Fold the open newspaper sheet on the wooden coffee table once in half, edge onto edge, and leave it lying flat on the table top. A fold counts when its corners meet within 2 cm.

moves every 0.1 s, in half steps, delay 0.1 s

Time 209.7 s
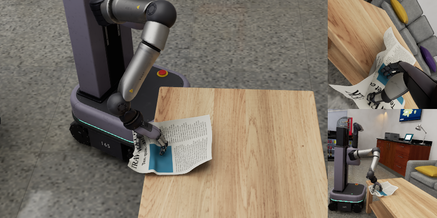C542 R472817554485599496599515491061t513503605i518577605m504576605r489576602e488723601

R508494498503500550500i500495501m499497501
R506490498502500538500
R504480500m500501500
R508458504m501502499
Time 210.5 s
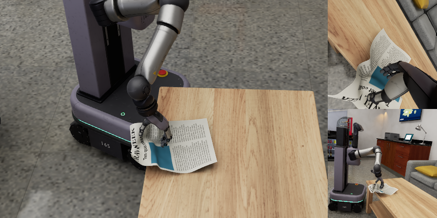C542 R476803556468595497594532489059t513503605i518575606m504576605r489576602e494716614

R530398538493512457500
R531406544492512459500
R531416544494510462500
R528436540496508470500
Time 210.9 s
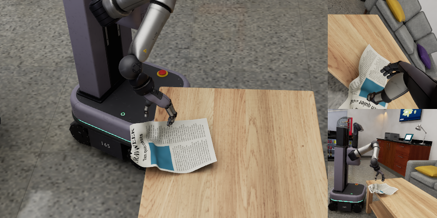C542 R481788563490599495598509482060t513503605i518575605m504576605r489576602e490703622

R520452529497506478500
R513472519
hold
R504494504500500498500
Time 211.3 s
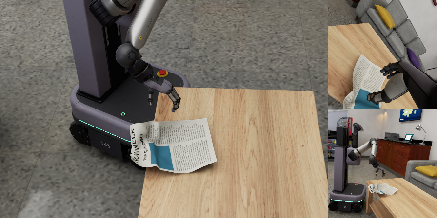C542 R484782566499600494598499479060t513503605i518575605m504576605r489576602e488699627

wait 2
R500500502
R502502496500496500500t500492500i500508500m500508500r500508500
R509508488500488500500t500486499i500512500m500514500r500512500
R515514479500476500500
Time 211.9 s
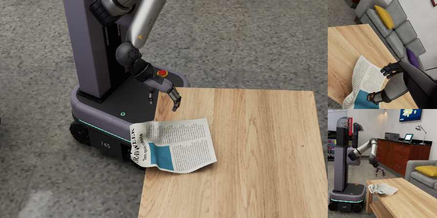C542 R485782566500600494598499481069t513499605i518580605m504580605r489580603e488699626

R520524471500466500500i500506499r500507500
R522532465498458500500
R524538465498454500500r500502500
R522542467500450500500
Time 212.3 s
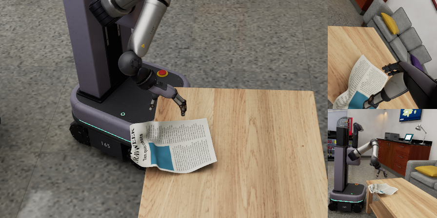C542 R488786561501600494600499500081t513490603i518589604m504589605r489590602e487703617

R520544473500450500500
R515548477500450500500
R513550481500450500500
R511552485500450498500
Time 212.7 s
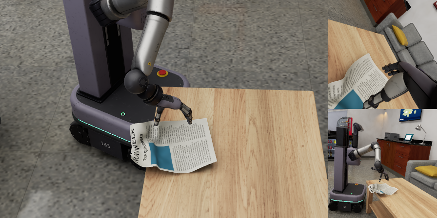C542 R491794556502600495596499528081t513490603i518589604m504589605r489590602e486711607

R509556488498450498500
R507558490498450500500
R504558494500450500500
R502558496500450500500
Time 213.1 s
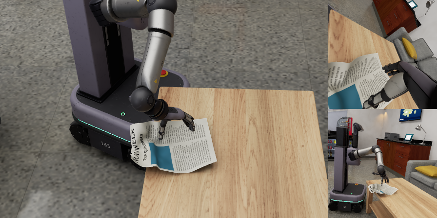C542 R493803554504600495584499554081t513490603i518589604m504589605r489590602e486720600

R502558498500450500500
R500556498498452500500
R500550500500458500500
R500540500500468500500
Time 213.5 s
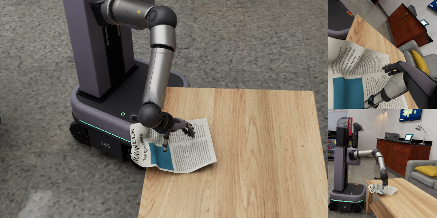C542 R493813554505600497566499575081t513490603i518589604m504589605r489590602e485730596

R500526500500478500500
R500518500498486500500
R500514500
R500512502
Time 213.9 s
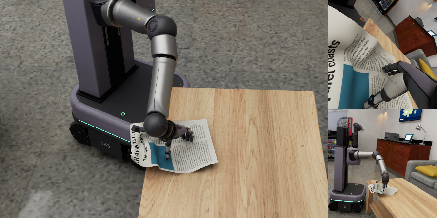C542 R493818553506600497556499583081t513490603i518589604m504589605r489590602e485734595

R500510502
hold
hold
R500504500500500500500
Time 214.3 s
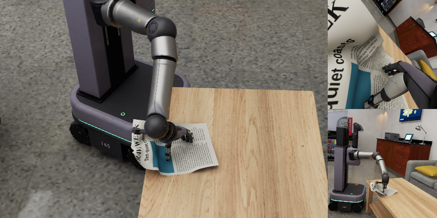C542 R493819554506600497555499583081t513489603i518589604m503589605r489590602e485735594

hold
hold
hold
hold
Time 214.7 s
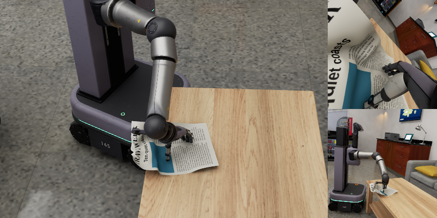C542 R493819553506600498555498584081t513490603i518589604m504590605r489590602e485735594

hold
R502504502500502502500
R506506502500508502500m500501501
R510506501500516502500
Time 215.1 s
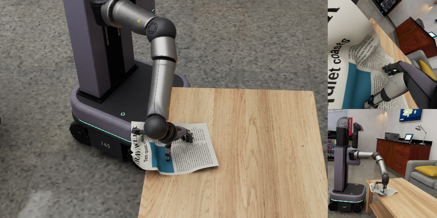C542 R493819553506600498555498583081t513490603i518589604m504590605r489590602e485735594

R516506499498526500500m499501501
R522504499498536500500
R526504498498544502500m498500501
R528504498498550502500
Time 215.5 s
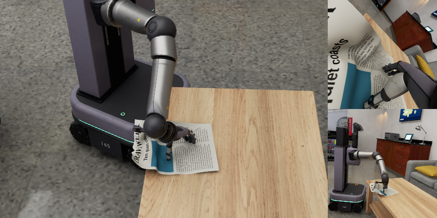C542 R496819553507600497567498574081t512490603i518589604m504590605r489590602e485733595

R528504498498552502500
R526504498500554502500m498500500
R524504497500554502500t501499499m498499500
R522502497500554502500
